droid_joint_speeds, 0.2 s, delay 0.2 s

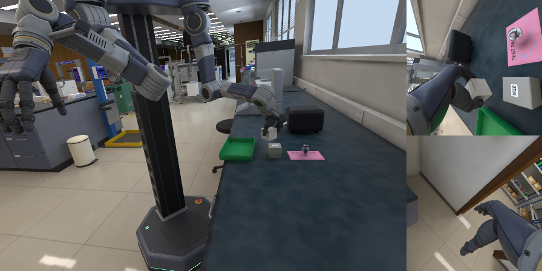R joints -25 49 71 124 -30 -99 -42, 400 -381 341, 0 0 -100, 88 -47 0, 96, tips 15 -12 123, 21 106 124, 4 106 125, -13 107 122, -28 104 102. L joints 42 10 -39 78 -35 -100 69, 341 386 77, -43 5 -90, -11 -99 0, 44, tips 16 -17 125, 24 -76 126, 7 -76 125, -10 -43 56, -22 -41 51. Torso joints 681. Camera 908 -315 417, -80 48 -36, 54 83 -10

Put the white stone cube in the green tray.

[0.00, 0.00, 0.00, 0.00, 0.00, 0.00, 0.00, 0.00, 0.000, 0.000, 0.000, 0.000, 0.000, 0.000, 0.000, 0.000, 0.000, 0.000, 0.000, 0.000, 0.000, 0.000, 0.000, -0.21, -0.75, -0.08, 0.47, -0.55, 0.28, -0.17, 0.69, -0.001, 0.005, 0.005, 0.000, 0.000, 0.000, 0.003, 0.000, 0.005, 0.000, 0.000, 0.000, 0.000, 0.000, 0.000, 0.000]
